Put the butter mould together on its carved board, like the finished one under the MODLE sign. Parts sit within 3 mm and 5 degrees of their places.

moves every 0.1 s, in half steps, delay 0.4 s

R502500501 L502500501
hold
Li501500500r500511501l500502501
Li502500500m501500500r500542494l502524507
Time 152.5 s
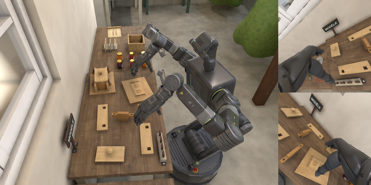C544 R502704508500600500405500468096t515488623i521606624m504606625r487607622l472604602e517678592 L506691409500600500595500531096t515512623i521394624m504394625r487393622l472396602e584679372

Lm502500500r502564467l506554496
Li502500500r503553448l507562468
Lr502525453l504540454
Ll502513464
Lr500500492
hold
Lr500500498l501500498
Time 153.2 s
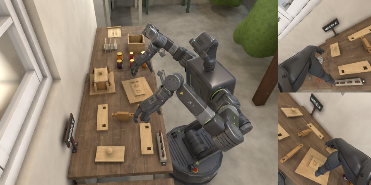C544 R502704508500600500405500468096t515488623i521606624m504606625r487607622l472604602e517678592 L506691409500600500595500531096t515512623i523395624m506394625r489456593l477448599e584679372

Ri501500500r500489501l500498501
Ri502500500m501500500r500458494l502476507 Ll500500498
Rm502500500r502436467l506446496 Ll500500498
Rm502500500r503447447l507438468
Ri501500500r502475452l504460454 Ll500500498
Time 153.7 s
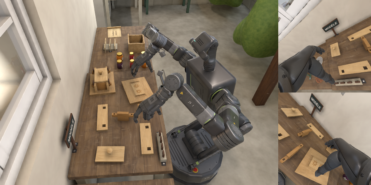C544 R502704508500600500405500468096t515488623i521606624m504606625r487607622l472604602e517678592 L506691409500600500595500531096t515512623i524395624m506394625r490460567l479461563e584679372

hold
Rl501500485
Ri500498501r500500498l501500494 Li500502501
R501504498500506500500t500506501i500491501m500494500l501500496 L497504505500506500500t500494501i500509501m500506500
R503508493499512502500t500511501i500486501m500488500 L494510513500514500500t500489501i500514501m500512500
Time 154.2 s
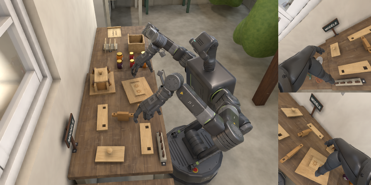C544 R502704508500600500405500468096t515488623i523605624m506606625r490540570l478538570e517678592 L506691409500600500595500531096t515512623i524395624m506394625r490460566l478461560e584679372

R506516487496522503500t500511501i500488500m500488500 L485520522500524500500t500489501i500512500m500512500
R508520484495532502500t500512500i500490499m500488500 L479528530500532500500t500488500i500510499m500512500
R507524481495540502500t500513500i500489500m500488500 L476534535500538500500t500487500i500511500m500512500
R509526477496542505500t500513500i500488500m500488500e496458454 L475536539500540500500t500487500i500512500m500512500
R509526477496540505500t500513500i500487500m500488500e508444455 L475534539502542501500t500487500i500513500m500512500
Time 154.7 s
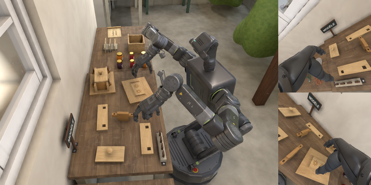C544 R502705508500600500404500472091t515493624i523596626m506601625r490540567l479539560e516678591 L506691410500600500596500527090t515507624i524404626m506399625r490460566l478461559e583680372

R510524480496540505500t500512500i500489500m500488500e515438454 L477532538502542501500t500488500i500511500m500512500
R510526480494540504500t500510500i500495500m500493500e516442448 L476534537499540502500t500490500i500505500m500507500
R510526480495540502500t500502500i500497500m500495500e508456442 L475534539499540502500t500498500i500503500m500505500
R508526479495542502500t500502500m500497500e506462436 L475534539502540501500t500498500m500503500
R508526479495540502500t500501500i500498500r500500499e511462436 L476534537502540501500t500499500i500503500
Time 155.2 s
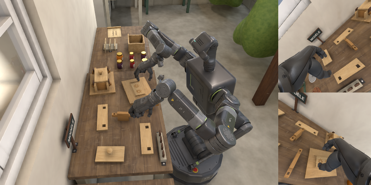C544 R504712502496600496400496509050t515514624i523577625m506580625r490540567l479539560e515669580 L499701420500600500599500490050t515486624i524423625m506420625r490460566l478461559e578685372

R510526480494540504500t501511498i500494499m500494498r500500497l500500498e509470435 L476534537500540500500t501489498i499506499m500505498r500500498l501499498
R510526480496540505500t500502500i500499500m500499500r500501500l501500500e505478434 L475534539500540500500t500498500i500501500m500501500r501500500l501500500
R510526480496540505500i500501500l500500501e513476431 L475534539500540500500i500498500r500500501
R509526477494542504500r500500501l500500501e514478434 L476536537500542500500r500500501
R510524478494542504500e507490439 L476534537501542503500
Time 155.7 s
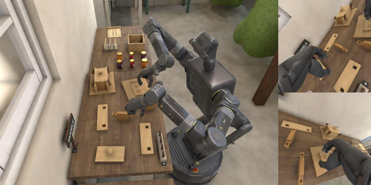C544 R505719496491599494411495545037t515521624i523571625m506572625r490540566l479539560e518657565 L492710430500600500589500455036t515479624i524429625m506428625r490460566l478461559e571691375

R510526480495540502500t500499500e499502442 L475532539501540503500
R508526479495540502500 L475534539500540500500
R508526479494540504500 L475534539500542500500
R510526480494540504500 L477534538500540500500
R510526480495540502500 L476534540499540502500
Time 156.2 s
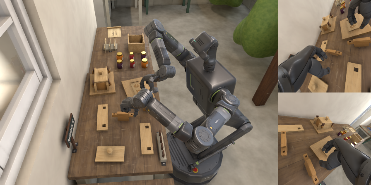C544 R507726490485599494433495574034t515522624i524571625m506571625r490540566l478539560e520652548 L485719440500600500566500425034t515478624i524428625m506429625r490460566l479461559e561698381

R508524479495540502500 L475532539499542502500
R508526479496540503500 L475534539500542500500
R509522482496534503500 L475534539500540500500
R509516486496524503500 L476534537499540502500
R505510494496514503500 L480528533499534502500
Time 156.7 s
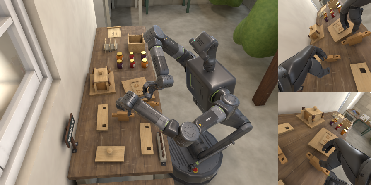C544 R509733485481598495465498594035t515522624i524571625m506571625r490540566l478539560e519655534 L478728450500600500535500406035t515478624i524428625m506429625r490460566l479461559e550703392

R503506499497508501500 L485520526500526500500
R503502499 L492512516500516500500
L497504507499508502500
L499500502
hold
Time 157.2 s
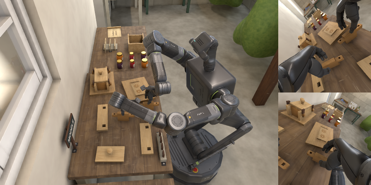C544 R510737481477597497488500599035t515522624i524571625m506571625r490540566l478539560e518659526 L472736459500600500501500400035t515478624i524428625m506429625r490460566l479461559e539706409

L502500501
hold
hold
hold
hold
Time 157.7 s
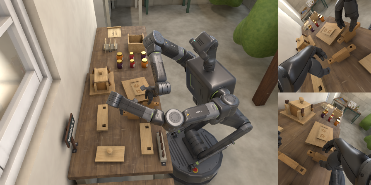C544 R510737481478597497488500599035t515522624i524571625m506571625r490540566l478539560e518659525 L471737460500600500496500400035t515478624i524428625m506429625r490460566l479461559e537706415

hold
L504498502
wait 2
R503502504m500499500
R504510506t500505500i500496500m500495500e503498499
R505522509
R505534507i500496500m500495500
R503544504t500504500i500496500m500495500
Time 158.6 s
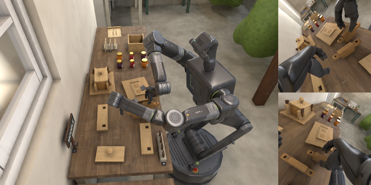C544 R510737481478597497488500599035t515522624i524571625m506571625r490540566l478539560e518659525 L471737460500600500496500400035t515478624i524428625m506429625r490460566l479461559e537706414

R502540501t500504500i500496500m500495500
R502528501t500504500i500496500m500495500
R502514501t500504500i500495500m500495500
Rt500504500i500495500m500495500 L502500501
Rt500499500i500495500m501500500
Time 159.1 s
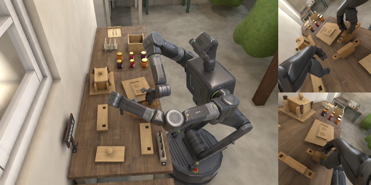C544 R511744482477597497488500599024t515527624i524567625m506565625r490540566l478539560e517661524 L471737460500600500496500400035t515478624i524428625m506429625r490460566l479461559e537706414

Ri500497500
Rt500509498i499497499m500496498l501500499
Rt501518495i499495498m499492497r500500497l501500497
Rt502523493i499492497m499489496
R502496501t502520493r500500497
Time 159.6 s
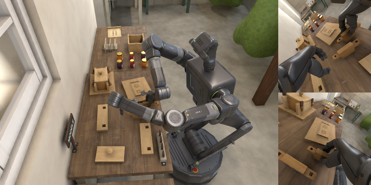C544 R511748482477597497488500599016t515530625i524561626m506560626r490540566l478539560e516663523 L471737460500600500496500400035t515478624i524428625m506429625r490460566l479461559e537706414

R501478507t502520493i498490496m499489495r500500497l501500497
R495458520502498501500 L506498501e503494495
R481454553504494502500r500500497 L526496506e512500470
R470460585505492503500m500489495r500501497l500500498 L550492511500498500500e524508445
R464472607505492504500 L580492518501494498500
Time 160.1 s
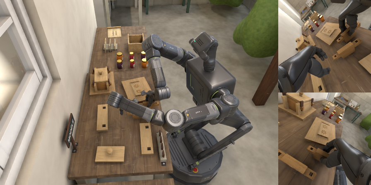C544 R511748482478597497488500599013t515532624i524560625m506560626r490540563l479539557e516663523 L471737460500600500496500400035t515478624i524428625m506429625r490460566l479461559e537706414

R462480611505492504500e502482607 L599490521501492498500
R462488612506490505500r500501498l500501498e506490607 L591500519
R461490610506490505500e512496605 L565510513500496500500
R460492612506492505500 L534512508
R461490610506492505500t501520493r500501499l500501499 L512508503
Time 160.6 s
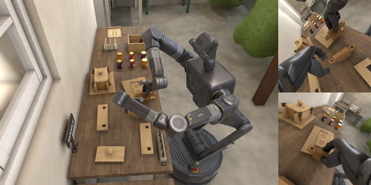C544 R505738498476597499483497599013t515532624i523560625m506559625r490540559l479539553e516657540 L480736462500600500498500400035t515478624i524428625m506429625r490460566l479461559e542707404

R462492611506492505500
R463498604506492505500
R474512576506494505500r499501499l500501500e509546582
R485524546
R493522519504498502500
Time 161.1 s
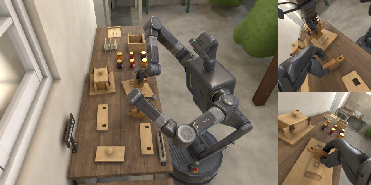C544 R495736524473596501476493597013t515532624i523560625m506559625r490541557l479540552e520657570 L494737465500600500501500400035t515478624i524428625m506429625r490460566l479461559e548711394

R497510505
R503504499
R503504499
hold
hold
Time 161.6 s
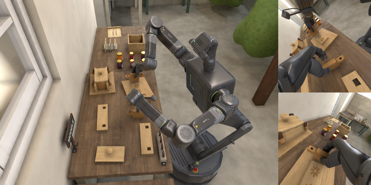C544 R488739545470595503471488595013t515532624i523560625m506559625r490542556l478542551e522666588 L494738465500600500501500400035t515478624i524428625m506429625r490460566l479461559e548711394

hold
hold
hold
R501498498
hold
R503498499
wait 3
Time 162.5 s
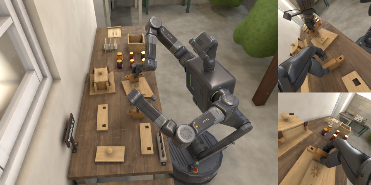C544 R488739544470595503471487595013t515532624i523560625m506559625r490542556l478542551e522666588 L494737465500600500501500400035t515478624i524428625m506429625r490460566l479461559e548711394

R503506499501496498500
R504512497502494496500
R504512497501494498500
R504508497
R504506495
R504506495
R504506495
R505504498
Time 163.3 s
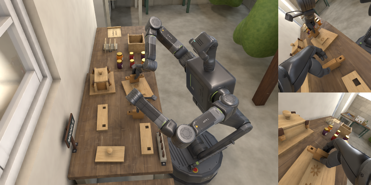C544 R488741544471596503468487594013t515532624i523560625m506559625r490542556l478542551e521666588 L494737465500600500501500400035t515478624i524428625m506429625r490460566l479461559e548711394

R506502501501500498500
R506502501
R502504501499500493500
R497504501496500489500
R492506507488500488500
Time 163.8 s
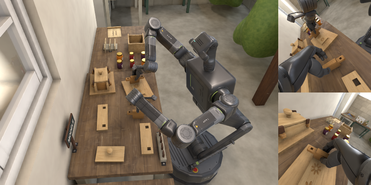C544 R489743543471596503467487594013t515532624i523560625m506559625r490542556l478542551e520667587 L494737465500600500501500400035t515478624i524428625m506429625r490460566l479461559e548711394

R492506512481500489500t501520493i499491497r500501500
R497504510485500495500e513530546
R501500503
hold
R501500498500500500500
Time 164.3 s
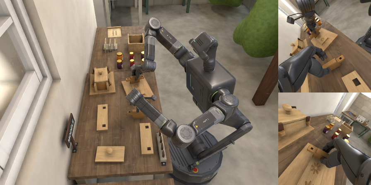C544 R488744544477597500466492594013t515532624i523560625m506559625r490542556l478542551e521669590 L494737465500600500501500400035t515478624i524428625m506429625r490460566l479461559e548711394

hold
Rt500510497i500496499m500494498 L502504501t500494500i500504500m500505500
Rt499500500i500499500m500499500 L503514499
R502498501t500499500i500501500m500501500 L503530499i500504500m500505500
Rt500499500i500502500m500502500 L503542499t500495500i500504500m501505500
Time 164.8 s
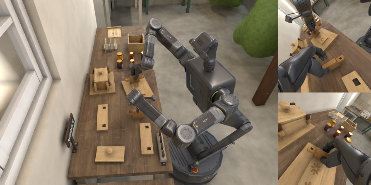C544 R488744545480598493466499594013t515532624i523560625m506559625r490543556l478542551e523672595 L494738465500600500501500400035t515478624i524428625m506429625r490460566l479461559e548711394

R503488499t500499500i500503500m500503500 L502544501t500496500i500504500m501505500
R503472499t500498500i500503500m500503500 L503534499t500496500i500504500m500505500
R494454499500500500500t500492500i500508500m500509500r500498503l501498502 L503522499t500496500i500505500m500505500
R476442499t500488500i500513500m500514500r500499503l500499503e508496506 Lt500501500i500505500m500503500
R451444501t500484500i500517500m500517500r500498506l501498506e500504504 Lt500501500i500505500m500500499
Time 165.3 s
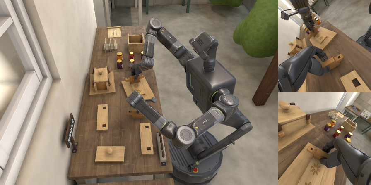C544 R488744545480598493466500594016t515530625i524561625m507560626r490543556l478542551e523672596 L494742465500600500501500400024t515472624i524432625m506434625r490460566l479461559e548714394

R428462503t500482500i500519500m500518500l500500504 L502502501t500497499i500501500m500502499
R414478503t500482500i500519500m500518500 Lt501488497i499502499m499504498r500500499l500500499
R411484501t500485500i500514500m500515500r500500502l500500502 Lt501481494i499505498m499508497r500500497l500500498
R424486501r500500502 Lt502478493i499509497m499510496l501500497
R444488502m500504499r500500502 Lt502480493i499509497m500511496r500500497
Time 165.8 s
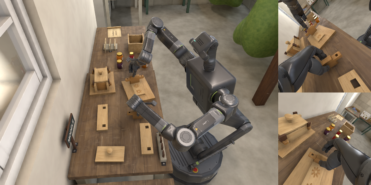C544 R483733545480598493466500594042t515519625i524575625m507575626r490542560l478540554e525671597 L494748465500600500501500400016t515470625i524439626m507439626r490460566l479461559e549717394

R469492501i500501500r500500502l501500501 L503490504r500500497l501499497
R489498499 L504474511500498500500r500500497
Rl501500501 L506462534497494501500m499511495r500500497l500500498e487468514
R502500501r500499501l500499501 L508458566495488502500r500500497l500500498
L510462591492484503500
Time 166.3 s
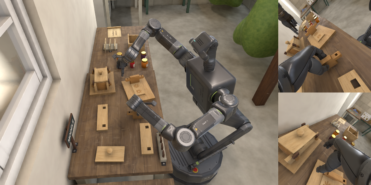C544 R462728546481598493466500594082t515498625i524595626m507595626r490541564l478540558e520672592 L494748465500600500501500400013t515467624i524439625m506440625r490460563l479461557e549717394

L511468603492482503500
L510472605492480503500r500499498l500499498
R503498499 L512472604492480503500e470452568
L512480604492480503500e471454575
Re504494497 L512490604492480503500r499499499l500499499e475460579
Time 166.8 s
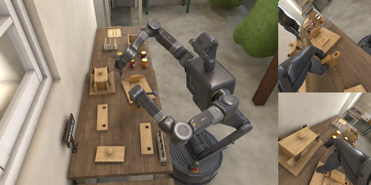C544 R460728546480598493466500594083t515498625i524595626m507595625r490540566l479539560e520672591 L495740477499600496508496400013t516467624i524439625m506440625r490460559l479460553e545710399

L509508582494484504500e481478566
L507522546e492494536
L505528518499496502500r500498499l500499500e497510512
L503520504e497514501
L501510498e499506497
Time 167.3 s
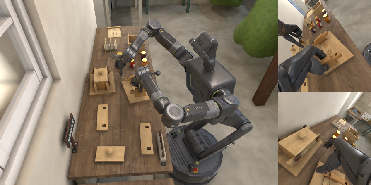C544 R460728546480598493466500594083t515498625i524595626m507595625r490540566l478539560e520671591 L498735502499599489524489404013t516467624i524439625m506440625r490459557l479459551e536699419

hold
L503500499
hold
hold
hold
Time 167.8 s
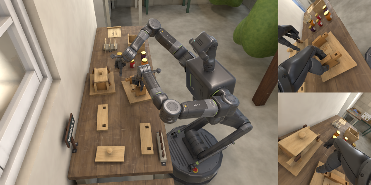C544 R460728546480598493466500594083t515498625i524595626m507595625r490540566l478539560e520671591 L498740511498599486531487406013t516467624i524439625m506440625r490457556l478458551e535700423

Lt501481494i498509497
hold
L504498497
hold
hold
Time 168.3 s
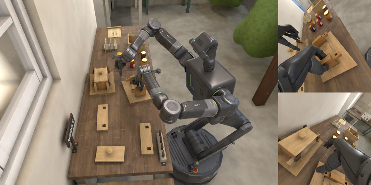C544 R460728546480598493466500594083t515498625i524595626m507595625r490540566l478539560e520671591 L498740511498599486530487406013t516467624i524439625m506440625r490457556l478458551e535699423

hold
L503502499502504501500
L504504497502508501500
L504506497501510503500
L504506497501508503500
L503508499
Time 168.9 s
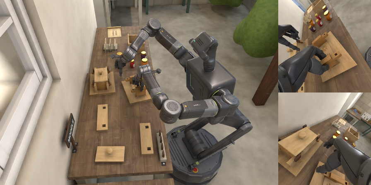C544 R460728546480598493466500594083t515498625i524595626m507595625r490540566l478539560e520671591 L498740511498599486530488405013t516467624i523439625m506440625r490457556l478458551e535699423

L502508501
L501506503
L501504503
L503504504
L504504502
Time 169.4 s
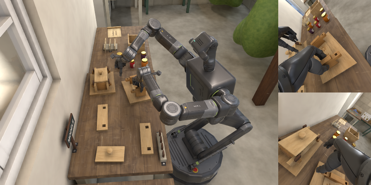C544 R460728546480598493466500594083t515498625i524595626m507595625r490540566l478539560e520671591 L499741510496599488525489404013t516467624i523439625m506440625r490457556l478458551e535702422

L506504501
L507502499501500498500
L504502497504500495500t500482494
L498504495508500493500
L499506488517500497500
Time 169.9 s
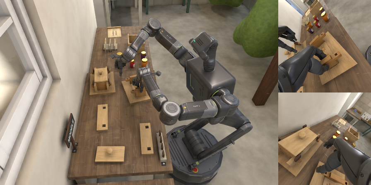C544 R460728546480598493466500594083t515498625i524595626m507595625r490540566l478539560e520671591 L498743511496599488525489404013t515467624i523439625m506440625r490457556l478458551e535702423

L502506483521500501500
L504502487516500503500
Li499509497m499512495
L503500499
hold
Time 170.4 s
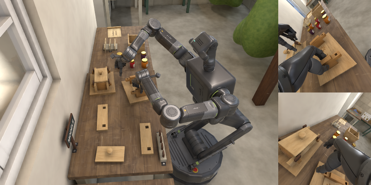C544 R460728546480598493466500594083t515498625i524595626m507595625r490540566l478539560e520671591 L499744510499600496524496403013t515467624i523439625m506440625r490457556l478458551e535706420

hold
Lt500491497i500504498m500506497
Lt500499500i499500500m501500500
L503498499t500501500i500499500m500499500
L503494499t500501500i500498500m500498500
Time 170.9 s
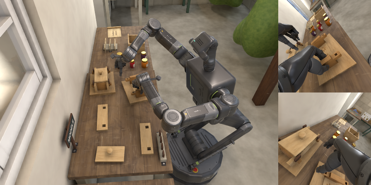C544 R460728546480598493466500594083t515498625i524595626m507595625r490540566l478539560e520671591 L499745509498600501524501403013t515467624i523439625m506440625r490457556l478458551e537709416

L503474499t500502500i500498500m499498500
L501450498t500502500i500497500m500497500
L496424489504498502500t500508500i500492500m500492500r500501504l501502502e504456495
L492408476505492504500m500492500l500501503
L482404454506482510500r500502507l501502506
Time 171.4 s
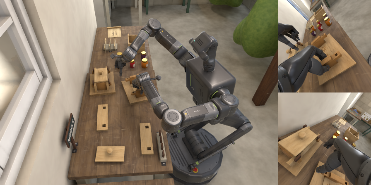C544 R460728546480598493466500594083t515498625i524595626m507595625r490540566l478539560e520671591 L499744509498600501524501403017t515470625i523437625m506438626r490457556l478458551e537709416

L474412434509476513500m500497500l500501503
L467424420511472514500r500500503
R504500495 L466432415513470515500r500500502l500500502
R512502479501494498500 L464438414512466517500r500500502
R521508457503484499500 L464444414512466517500e541480442
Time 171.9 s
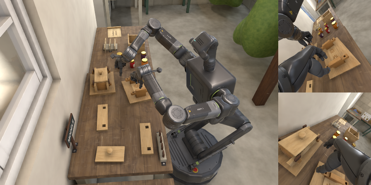C544 R460728546480598493466500594083t515498625i524595626m507595625r490540566l478539560e520671591 L496725505495600503530505405033t515477625i523429625m506430626r490459560l478459554e538699413

R530514428504476497500 L463448411512466517500r500500502l500500502
R540518408504470497500 L463450411514468518500
R545518397506466496500 L462452413514468518500
R545520397506464496500 L462452413512466517500l501501501
R543520396504464497500e480486431 L462450413512466517500r500501500
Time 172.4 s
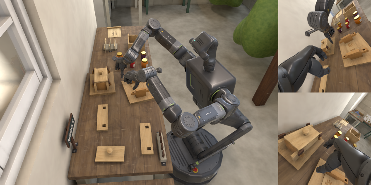C544 R463729540481598493460499591083t515498625i524595626m507595625r490540566l478539560e519670589 L484706481477597511556522420034t515478625i523429625m506429626r490459565l478460558e548693397

R543520396504464497500 L464452414512466517500
R546520395504464495500 L464452414514466518500
R546522395504464495500 L466454419512468517500
R545520397504466495500 L471462435509474513500e518492486
R543520396504466497500e492498414 L480474455506482510500
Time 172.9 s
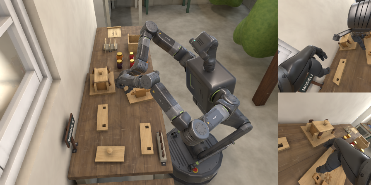C544 R474735513486599492434497575083t515498625i524595626m507595625r490540566l478539560e513667574 L473693458459591512572540443034t515478625i523429625m506429626r490460566l479461560e557692387

R543520396504464497500 L491488478502490505500
R545520397504464497500
R545522397504464495500
R543520396504466495500
R545520397504466497500
